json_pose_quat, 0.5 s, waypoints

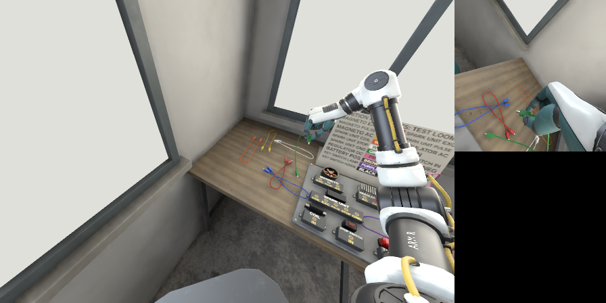R 483 -447 252, 13 -4 -99, 45 89 2, 0, tips 15 36 124, 16 58 125, 7 45 63, -11 43 56, -22 42 51. Base. Camera 114 -12 594, 71 -20 -68, -25 -97 2
{"arm": {"position": [0.483, -0.447, 0.252], "rotation": [0.067, 0.230, 0.971, -0.007], "gripper": 0.000, "thumb": [0.015, 0.036, 0.124], "index": [0.016, 0.058, 0.125], "middle": [0.007, 0.045, 0.063], "ring": [-0.011, 0.043, 0.056], "little": [-0.022, 0.042, 0.051]}, "base": [0.000, 0.000, 0.000]}

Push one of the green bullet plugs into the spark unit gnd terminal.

{"arm": {"position": [0.488, -0.446, 0.246], "rotation": [0.087, 0.204, 0.975, -0.008], "thumb": [0.017, 0.053, 0.118], "index": [0.019, 0.040, 0.118], "ring": [-0.010, 0.042, 0.056]}, "base": [0.000, 0.001, 0.000]}
